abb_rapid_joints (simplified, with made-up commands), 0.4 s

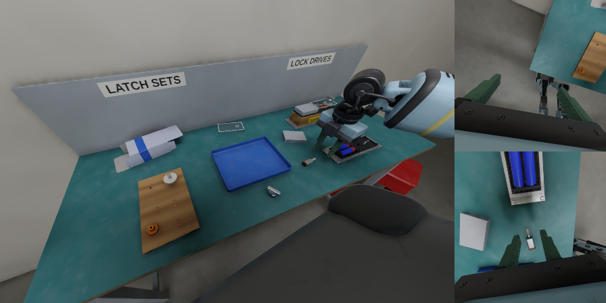R joints 118 94 -84 116 -89 93 -68, 377 -501 67, 0 -1 -100, -100 0 0, 38. L joints 19 128 33 112 130 -90 37, 403 338 274, 0 0 -100, 0 -100 0, 110. Torso joints 347. Base. Head -28 46. Camera 206 -37 429, 62 -32 -72, -46 -89 0
T_ROB_R: MoveAbsJ [117.9,94.0,-83.7,116.1,-89.0,92.8,-67.9], v10, fine, tool0;
T_ROB_R: g_MoveTo 38.0;
T_ROB_L: MoveAbsJ [19.1,127.5,32.8,112.3,130.0,-89.9,37.4], v10, fine, tool0;
T_ROB_L: g_MoveTo 110.0;
Set_torso [346.6];
Set_base [0.0,0.0,0.0];
Set_head [-27.6,45.7];

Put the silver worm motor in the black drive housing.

T_ROB_R: MoveAbsJ [115.5,90.7,-84.3,120.0,-90.5,89.9,-61.0], v150, fine, tool0;
T_ROB_L: MoveAbsJ [19.1,127.5,32.8,112.4,130.0,-89.9,37.4], v10, fine, tool0;
Set_base [-0.1,-0.1,0.0];
